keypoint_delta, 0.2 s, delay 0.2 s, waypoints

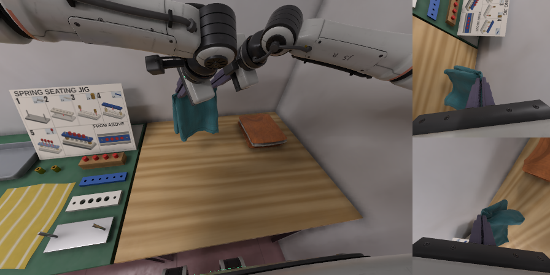R 26 221 480, -45 67 60, 36 75 -56, 3. L -82 216 410, -37 66 65, -37 -75 55, 5. Base. Head -7 46. Camera 1283, 0 72 70, 100 0 0

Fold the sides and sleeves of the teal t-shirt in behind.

R491501451510512496507504500 L487501458509514494506506497
